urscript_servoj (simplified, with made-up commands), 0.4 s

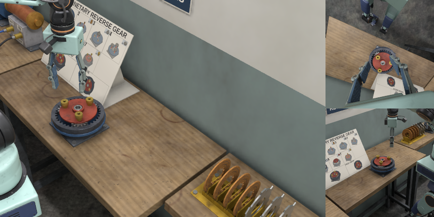R joints -109 50 -106 124 49 80 116, 314 191 233, 0 0 -100, -74 68 0, 70. Torso joints 401. Base. Camera -28 -714 934, 48 61 -64, 82 -57 7
servoj([-1.8998, 0.8726, -1.8482, 2.1601, 0.8487, 1.3889, 2.0200])
rq_move(126)
set_torso([0.401])
set_base([0.000, 0.000, 0.0000])

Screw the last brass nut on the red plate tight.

halt
